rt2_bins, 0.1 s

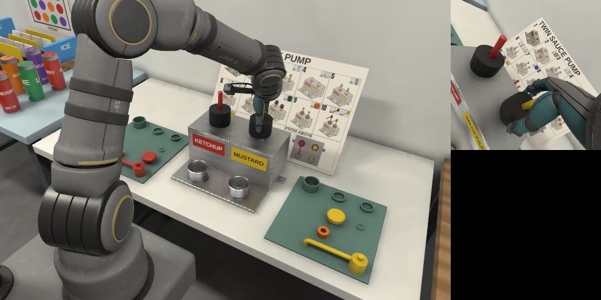R 547 -50 163, -1 -2 -100, 96 29 -1, 62, tips 12 2 105, 20 77 105, 5 77 106. Base. Camera -136 -322 616, 70 38 -60, 49 -87 2

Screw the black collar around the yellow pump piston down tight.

0 127 128 128 129 128 169 59 128 128 128 128 128 128 128 128 128 128 128 128
